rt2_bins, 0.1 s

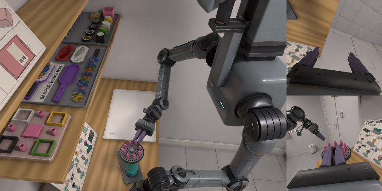R 427 -3 227, 54 84 -1, 84 -54 1, 13. L 478 301 204, 47 6 -88, -2 100 6, 94. Base. Camera 515 698 1175, -11 -73 -67, -99 12 4

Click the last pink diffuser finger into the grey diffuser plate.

0 128 128 126 128 128 128 254 128 128 128 128 128 128 0 128 128 128
